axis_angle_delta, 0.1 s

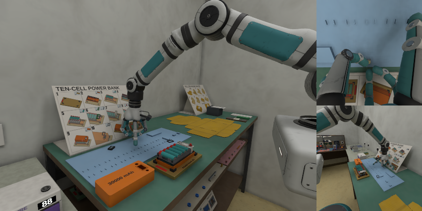R 722 -35 25, 5 -1 -100, 88 47 4, 16, tips 0 -16 132, 112 -37 129, 9 13 133, -9 13 132, -112 -36 130. Base. Camera 221 526 305, 53 -83 -16, -84 -54 3

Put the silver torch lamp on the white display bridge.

position: -0.1 0.0 -0.7; rotation: -0.01 0.01 -1.00 8.5; gripper: 1.6; thumb: 0.0 0.0 0.0; index: 0.0 0.0 0.0; middle: 0.0 0.0 -0.1; ring: 0.0 -0.1 0.0; little: 0.0 0.0 0.1
base: 0.0 0.0 0.0
